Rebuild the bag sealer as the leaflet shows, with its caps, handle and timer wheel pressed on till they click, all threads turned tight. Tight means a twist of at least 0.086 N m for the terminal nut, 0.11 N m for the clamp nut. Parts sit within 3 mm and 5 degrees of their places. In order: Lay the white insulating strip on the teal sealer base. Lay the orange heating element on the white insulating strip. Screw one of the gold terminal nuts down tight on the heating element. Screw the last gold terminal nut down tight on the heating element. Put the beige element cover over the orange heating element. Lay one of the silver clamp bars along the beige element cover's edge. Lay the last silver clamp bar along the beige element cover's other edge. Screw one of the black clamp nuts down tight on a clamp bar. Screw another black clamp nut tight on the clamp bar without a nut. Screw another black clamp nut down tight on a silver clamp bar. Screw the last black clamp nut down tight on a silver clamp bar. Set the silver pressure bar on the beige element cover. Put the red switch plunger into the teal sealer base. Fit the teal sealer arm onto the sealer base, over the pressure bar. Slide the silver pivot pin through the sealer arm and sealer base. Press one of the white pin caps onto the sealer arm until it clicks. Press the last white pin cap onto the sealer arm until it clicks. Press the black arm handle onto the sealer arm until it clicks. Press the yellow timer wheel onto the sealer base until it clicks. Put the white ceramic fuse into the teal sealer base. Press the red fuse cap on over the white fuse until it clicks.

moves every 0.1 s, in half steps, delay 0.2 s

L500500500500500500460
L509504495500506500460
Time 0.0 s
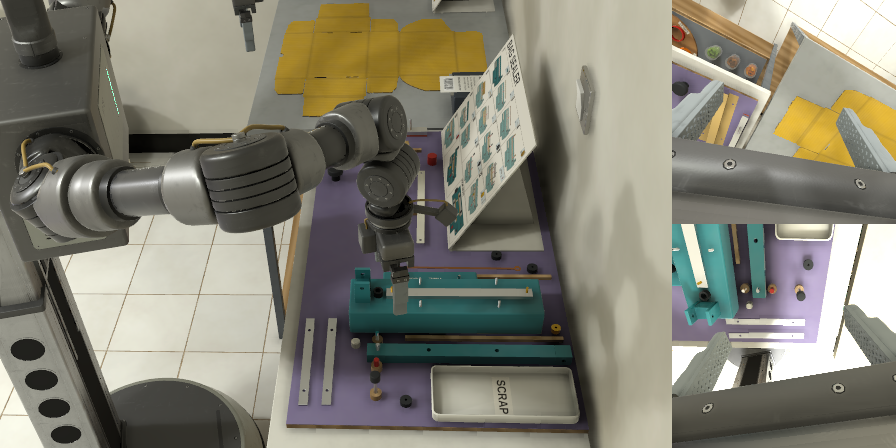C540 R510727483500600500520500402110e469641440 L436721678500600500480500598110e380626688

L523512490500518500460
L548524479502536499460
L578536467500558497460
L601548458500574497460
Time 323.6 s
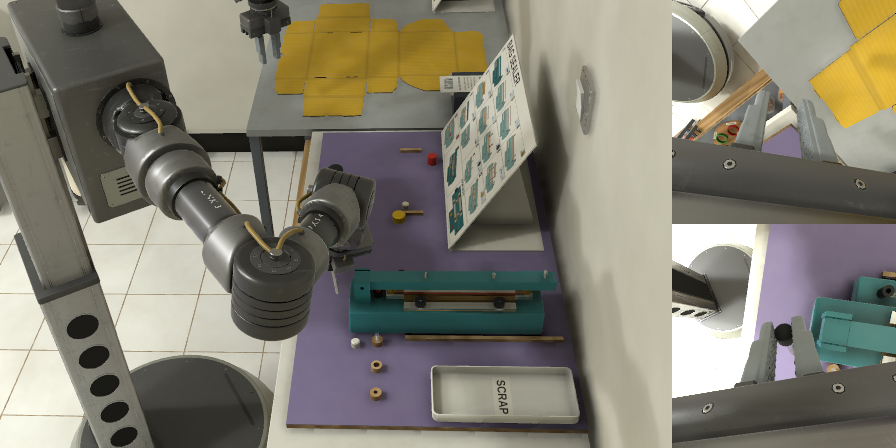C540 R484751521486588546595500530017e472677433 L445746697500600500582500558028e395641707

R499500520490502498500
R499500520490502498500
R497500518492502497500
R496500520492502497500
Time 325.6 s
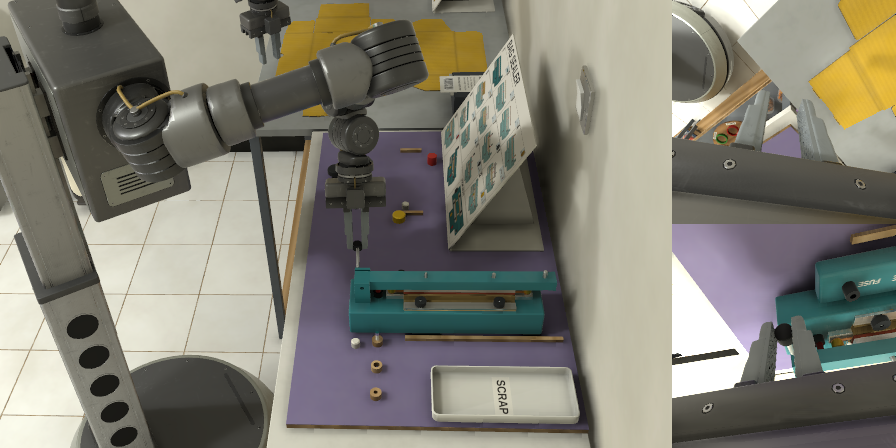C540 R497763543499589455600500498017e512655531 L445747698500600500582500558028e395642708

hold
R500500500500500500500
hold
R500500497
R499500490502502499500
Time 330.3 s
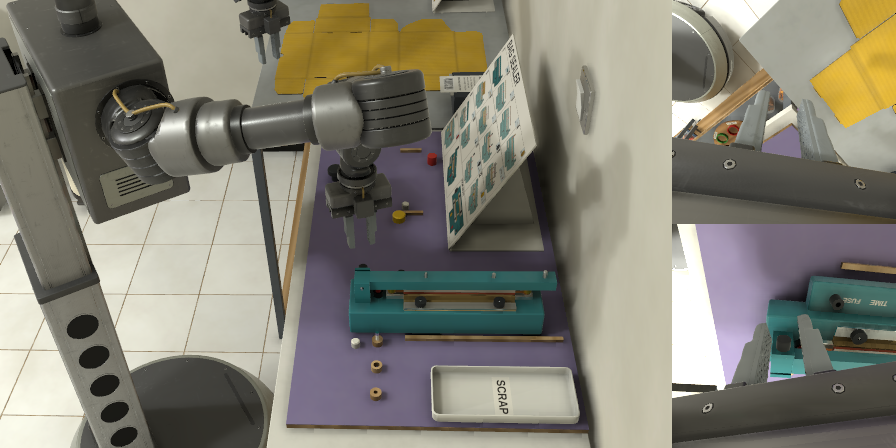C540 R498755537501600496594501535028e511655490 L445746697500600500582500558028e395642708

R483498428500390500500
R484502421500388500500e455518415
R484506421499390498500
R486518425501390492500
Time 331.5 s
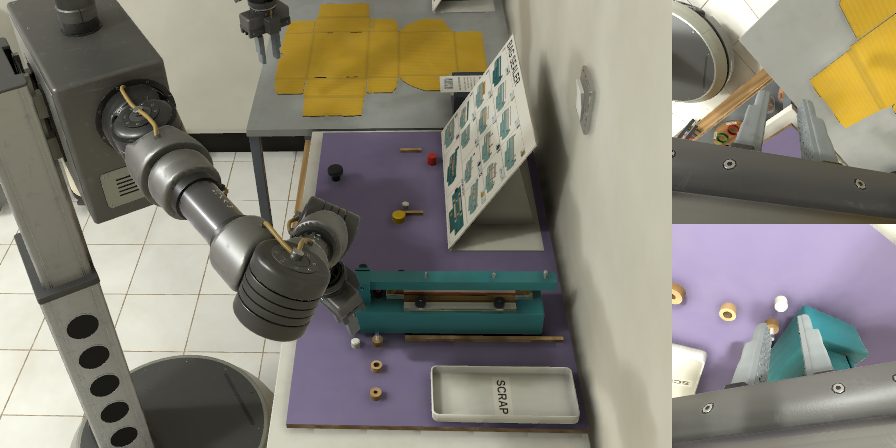C540 R491772502522596518437500578028e472679433 L445746697500600500582500558028e395642708

hold
hold
R501502502
R504514505
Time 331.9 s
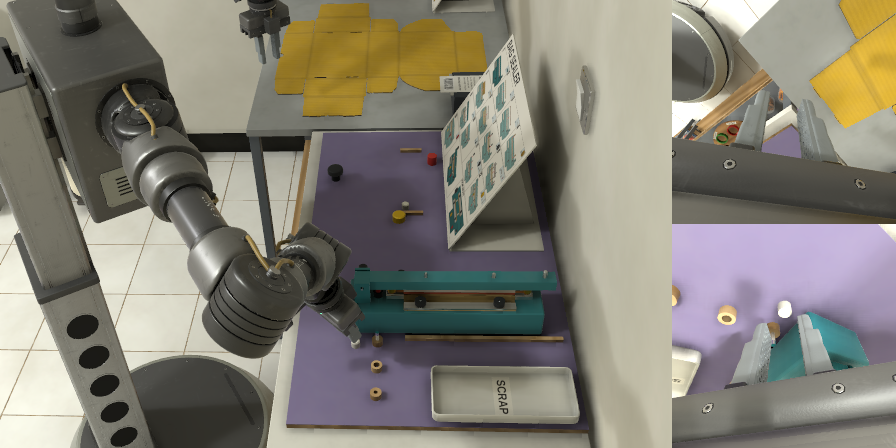C540 R491775501525594523434500575028e466681429 L445746697500600500582500558028e395642708

R507530508
R511540509499500498500
R512542511
R511534509
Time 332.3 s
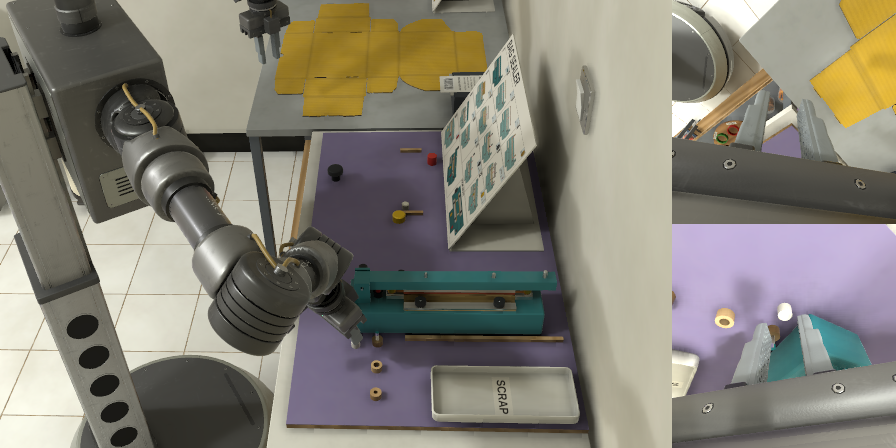C540 R492778502525594523434500575028e469681431 L445746697500600500582500558028e395642708

R505522506e515508514
R501510502
hold
R501498502
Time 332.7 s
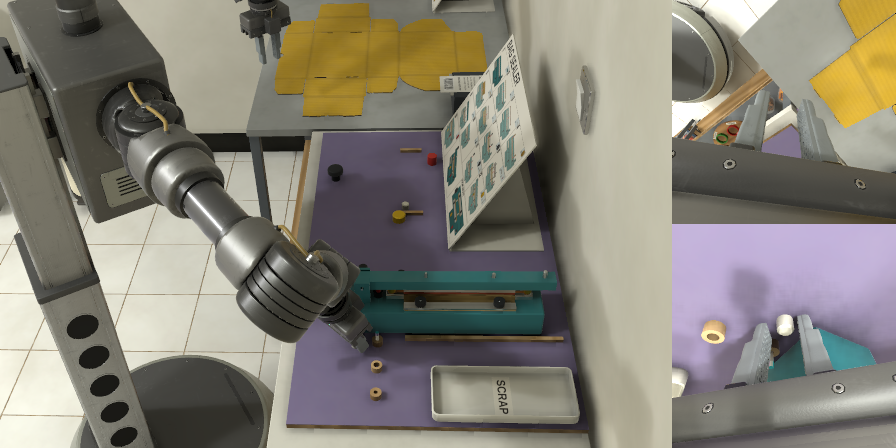C540 R495785504526594522434501575028e476682435 L445746697500600500582500558028e395641708

hold
R500500503500500500473
hold
hold
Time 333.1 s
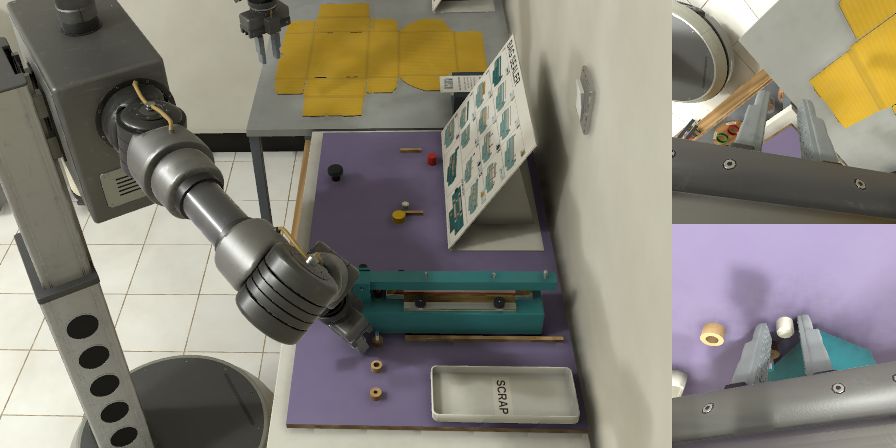C540 R494785504526594522434501575028e476682435 L445746697500600500582500558028e395642708

R499500498
hold
hold
hold
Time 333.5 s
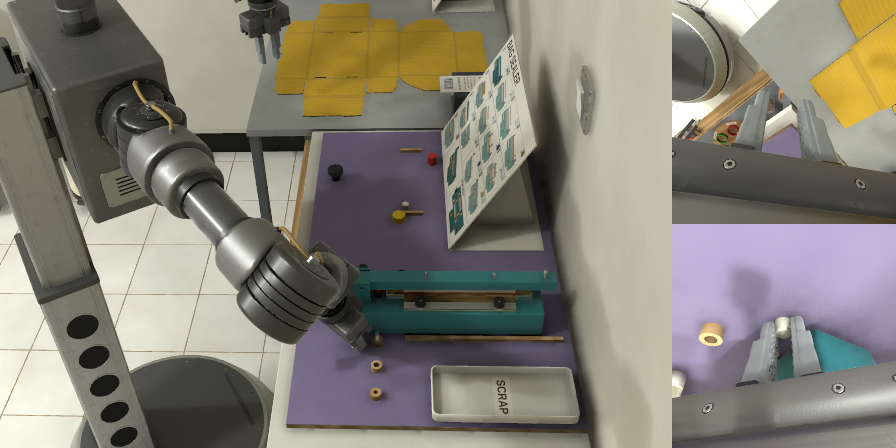C540 R494785504526594522434501575015e476682436 L445746697500600500582500558028e395642708

hold
R500482500
R500462500
R501438502
R505420503500498500500
R528412511500486500500
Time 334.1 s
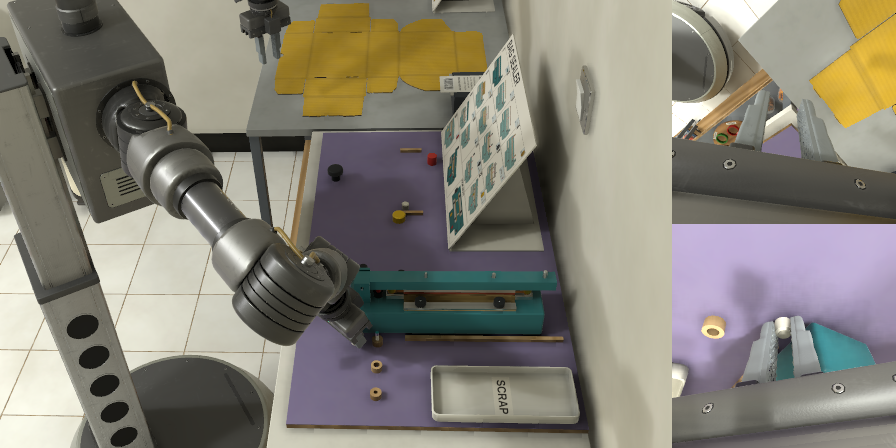C540 R494782504526594523434500575015e474681434 L445746697500600500582500558028e395642708

R554414519498474501500
R580422531498462501500
R596428538498454501500
R599440541500450500500
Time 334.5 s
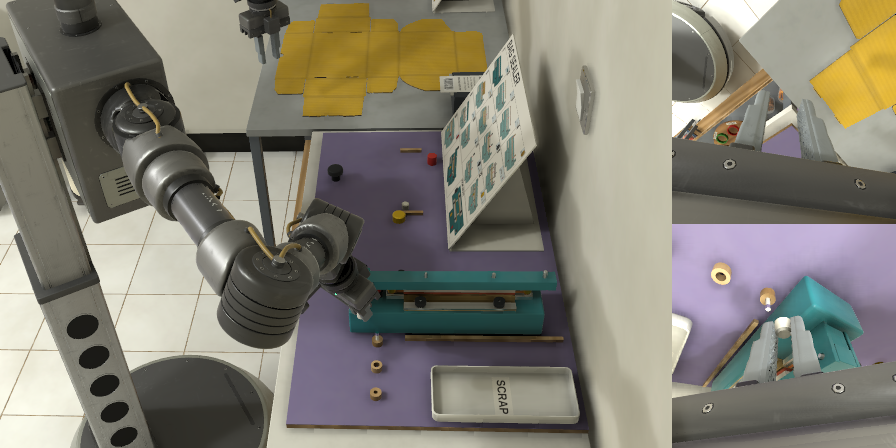C540 R499765506524594525427500569015e470679432 L445746697500600500582500558028e395642708

R594452538500454500500
R573472529500466500500
R550490521499478498500
R525500510500490497500
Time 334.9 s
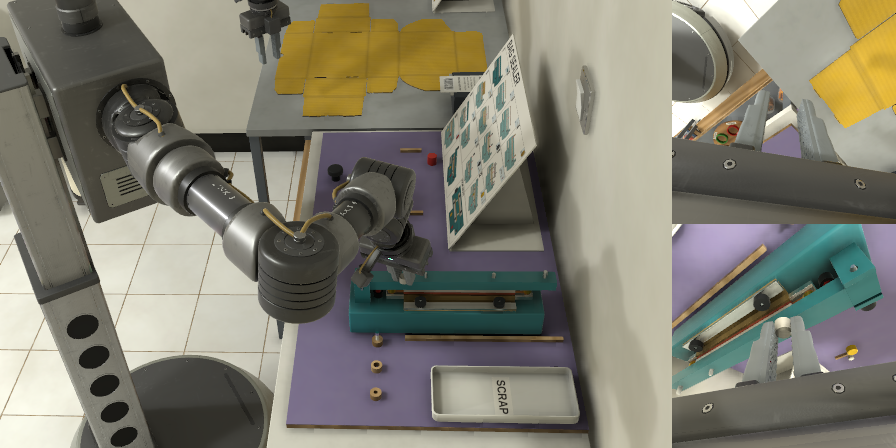C540 R519752514514594531409500541015e481675439 L445746697500600500582500558028e395642708

hold
hold
R499498498500500500500
hold
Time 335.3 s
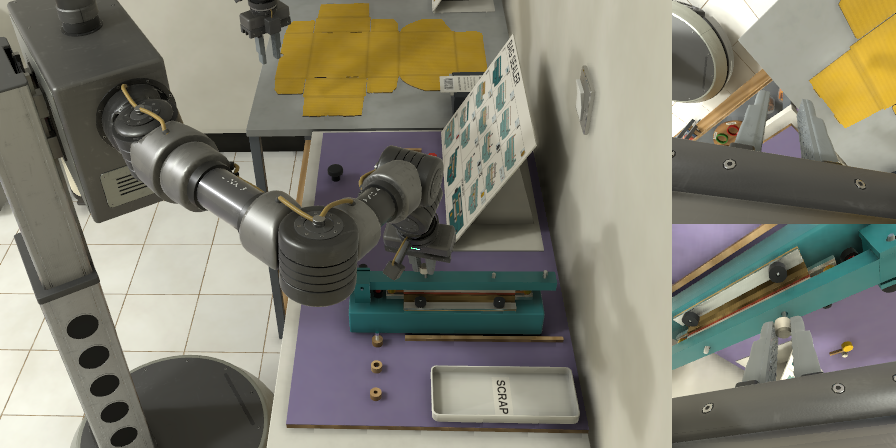C540 R526751516511594532405500532015e486674443 L445746697500600500582500558028e395641708

hold
R505508515
R507514523
R506518522
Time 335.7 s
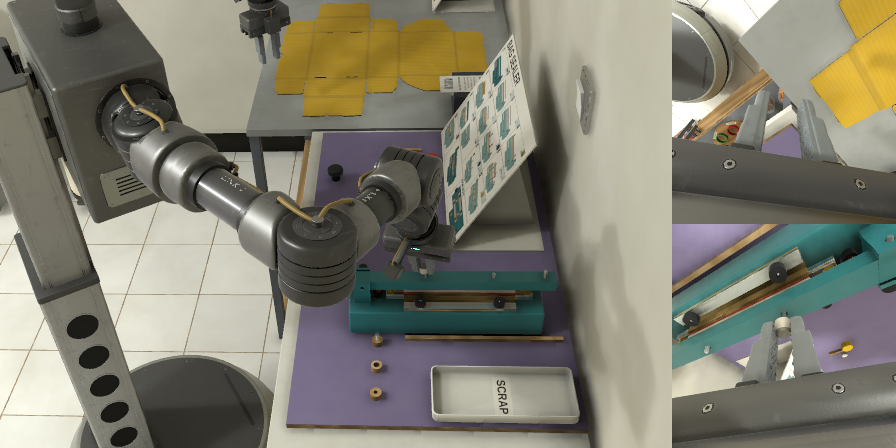C540 R525751516511594532405500532015e485674443 L445746697500600500582500558028e395642708

R503516513
R501514504
R500514500
R499514498
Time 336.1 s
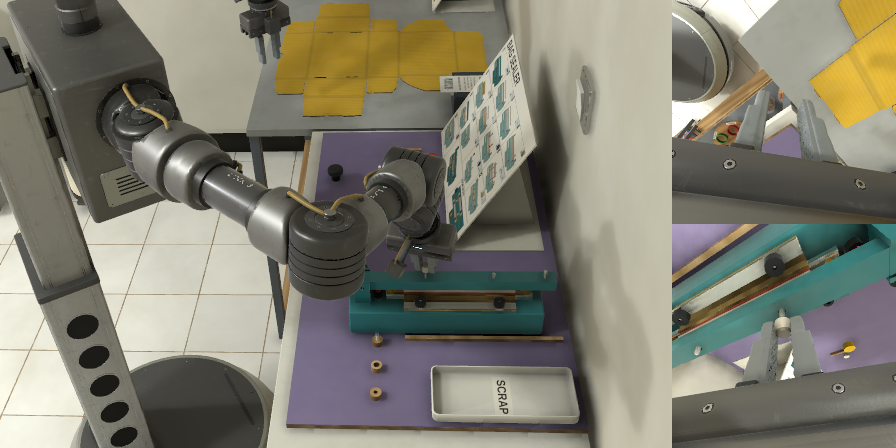C540 R527754520511594532405500532015e489674447 L445747697500600500582500558028e395642708

R500514500
hold
R500504500
hold
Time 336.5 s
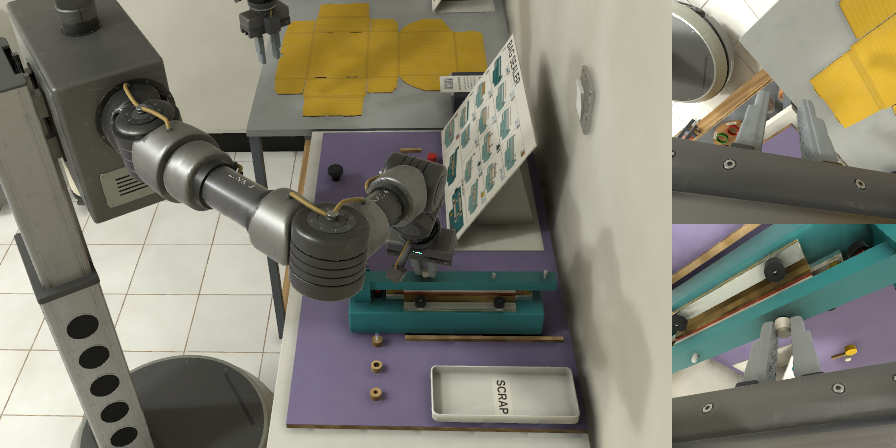C540 R527757520511594532405500532015e489675447 L445746697500600500582500558028e395641708

hold
hold
R500500500500500500510
hold
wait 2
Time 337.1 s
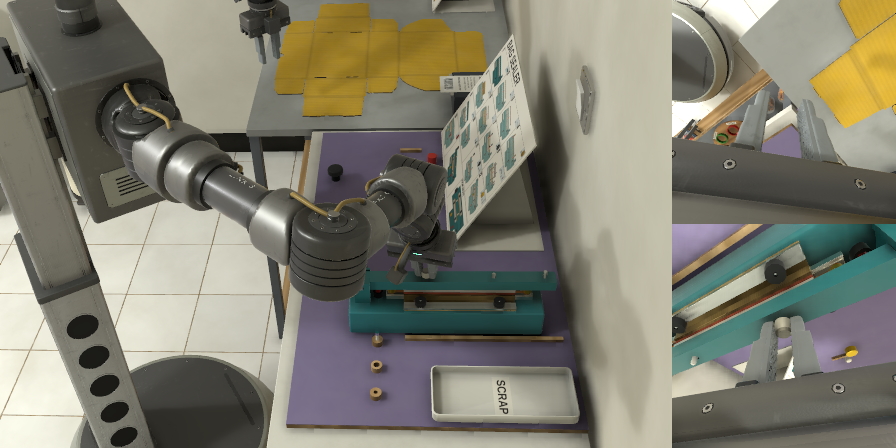C540 R527758520511594532405500532015e489675447 L445746697500600500582500558028e395642708

R497500500494500502500
R499500498485500505500
R500498500472500511500
R500498500458500515500
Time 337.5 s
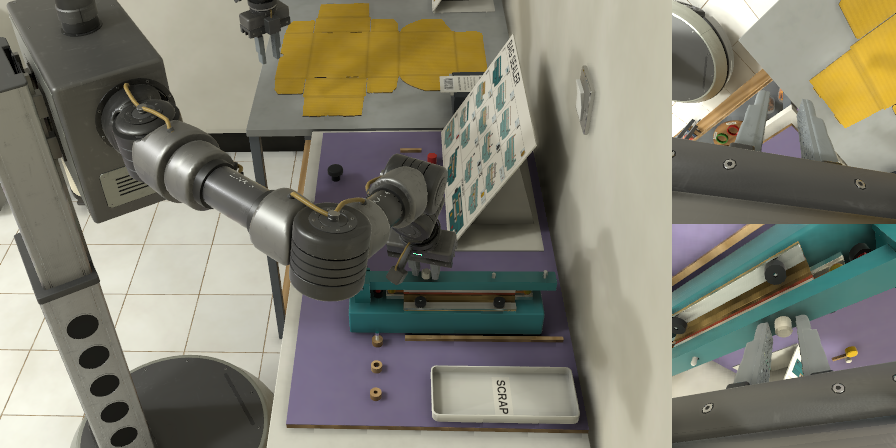C540 R527758520510594531405500532025e490675448 L445746697500600500582500558028e395642708

R500500500456500514500e567470598
R500502500468500509500
R499502498483500504500e524478543
hold
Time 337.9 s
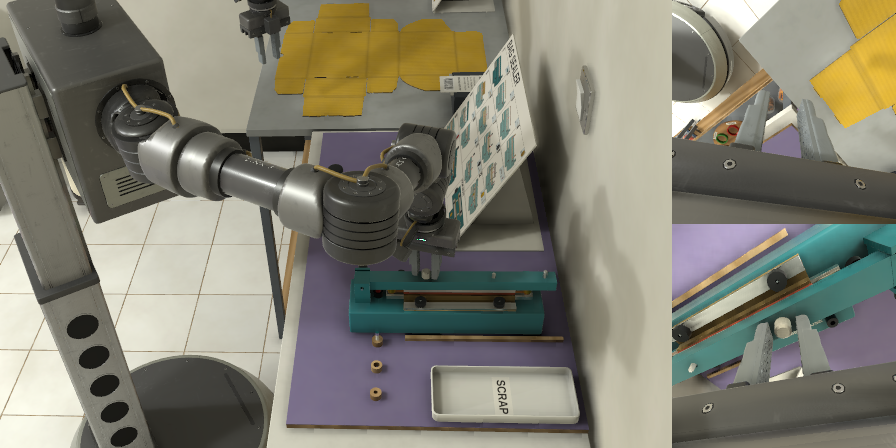C540 R527758520502600508405500531025e501671462 L445746697500600500582500558028e395642707

R499500496497500500475
hold
hold
hold
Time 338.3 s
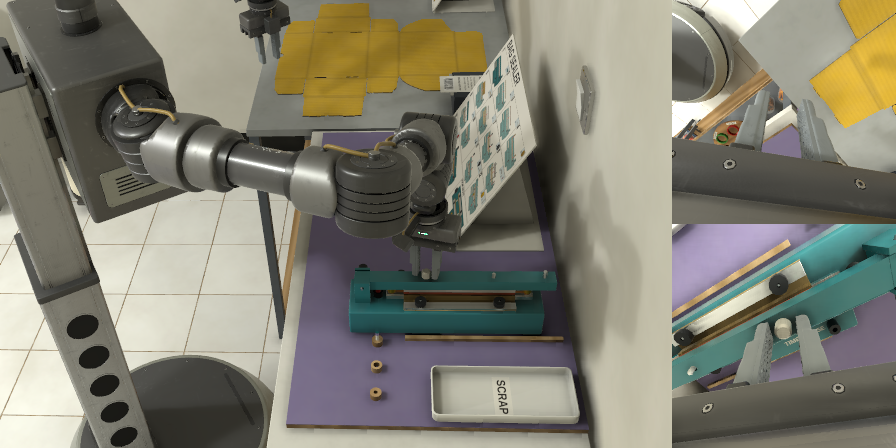C540 R526758519500600500405500532024e504668468 L445746697500600500582500558028e395641708

hold
hold
R500502500
R500506500
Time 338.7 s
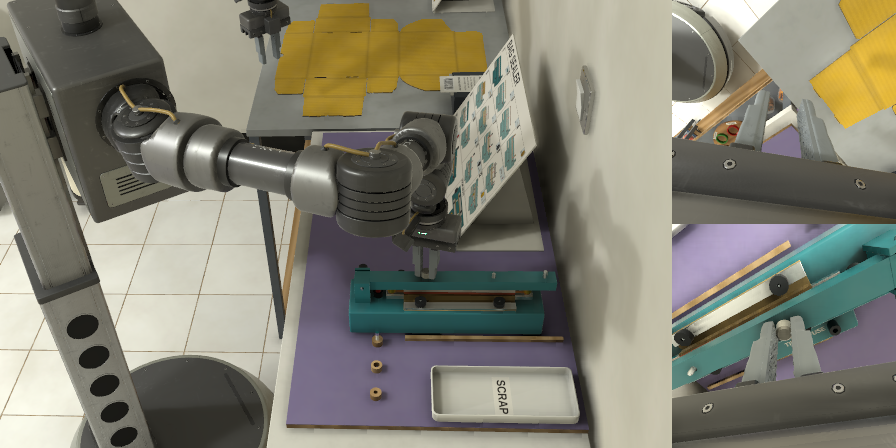C540 R526758520500600500405500532015e504668468 L445746697500600500582500558028e395642708

R500512500e501496502
R500516500e502494506
R500518500e502496506
R500520500e501506502
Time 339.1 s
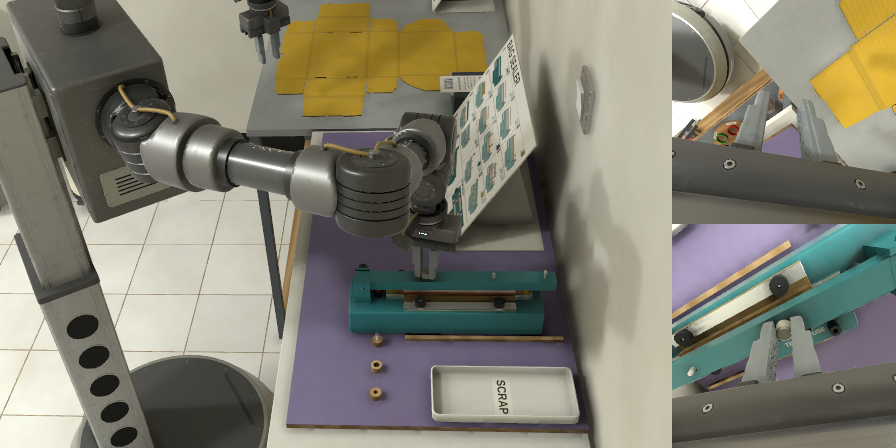C540 R526758519501600500405501532015e504668468 L445746697500600500582500558028e395641708

hold
hold
hold
hold
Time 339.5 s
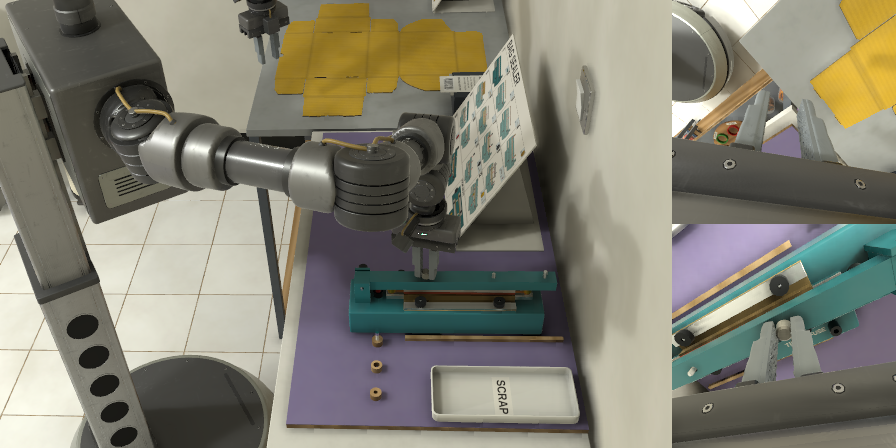C540 R526758519501600500405501532015e504667468 L444746697500600500582500558028e395642707

R500516500
R500512500
R500506500
R500500500
R500496500
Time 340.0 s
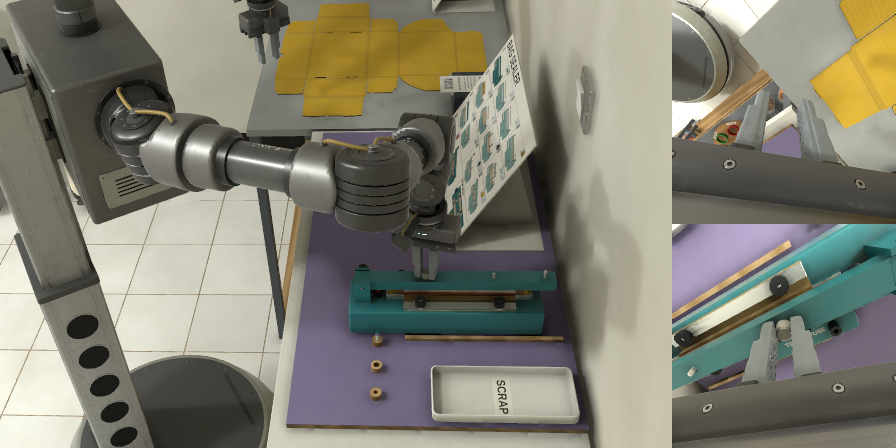C540 R526758520501600500405501532015e504667468 L445746697500600500582500558028e395642707

R500492500
hold
hold
hold
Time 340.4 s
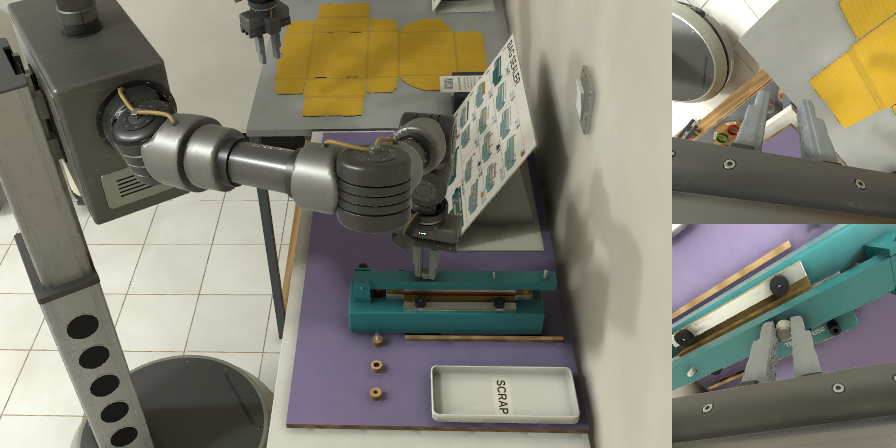C540 R527758519500600500405500532015e504667468 L445746697500600500582500558028e394642707

hold
R498500501
R498502501
R500502500
R500500500500500500510
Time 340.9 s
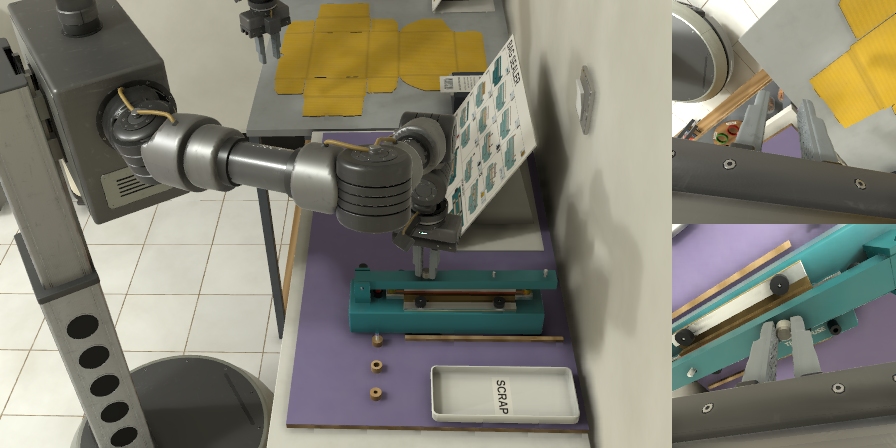C540 R527758520500600500405500532015e504667468 L445746697500600500582500558028e394642707

hold
hold
hold
R499498498
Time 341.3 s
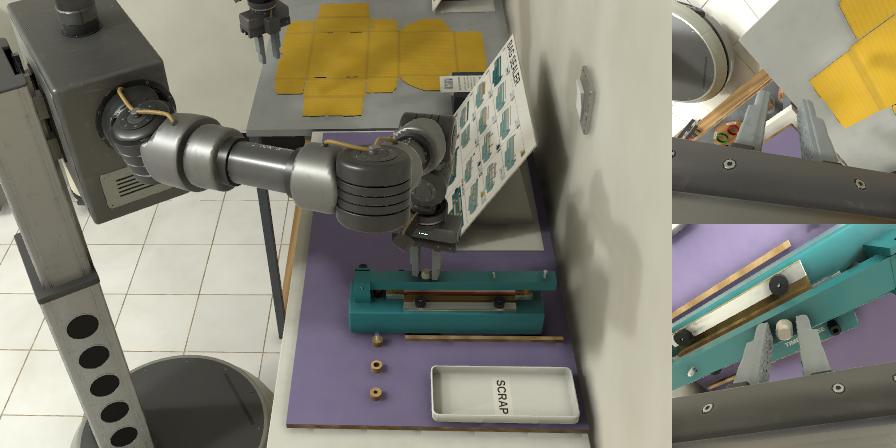C540 R527758520500600500405500532025e504667468 L445746697500600500582500558028e394642707

R499482498
R498470507500500500503
R498476544500496500500
R495496583500492500500
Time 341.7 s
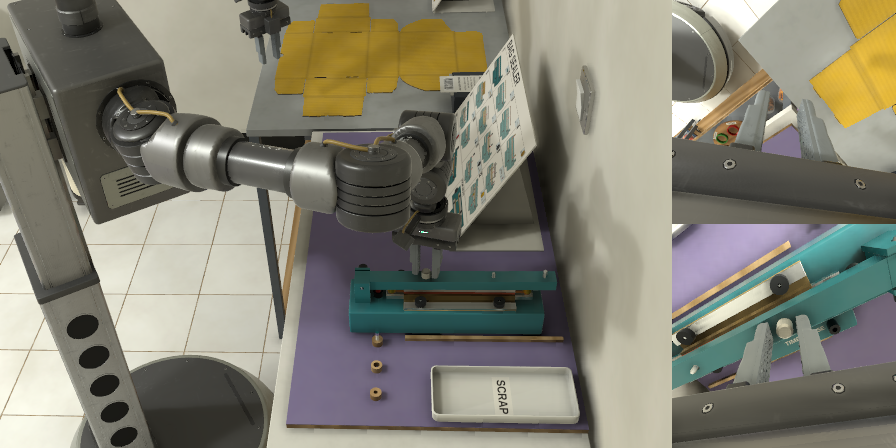C540 R527756519500600500405500532025e504667468 L445746697500600500582500558028e394642707

R494516616500490500500
R494530627500488500500e541506615
R493536633500488500500e536510625
R492536631500488500500e527516630
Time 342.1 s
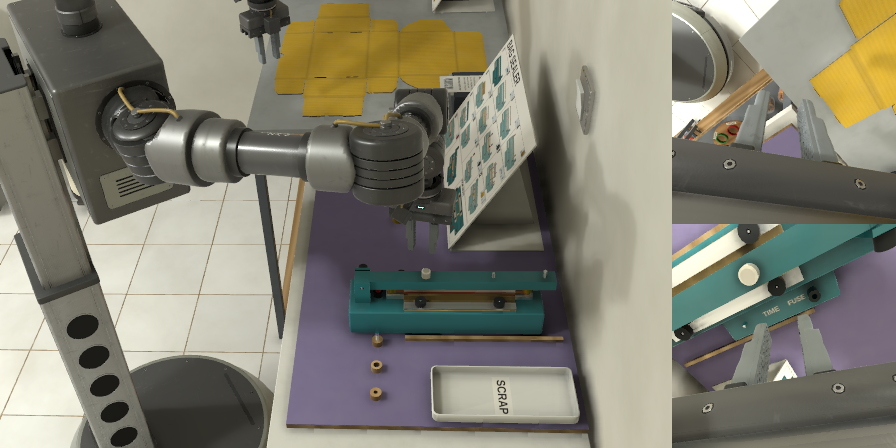C540 R526756537500600500404500526028e509665480 L445746697500600500582500558028e394642707

R491538630500488500500e517524633
R492536631502486499500
R492536631502488499500
R492536631502488499500
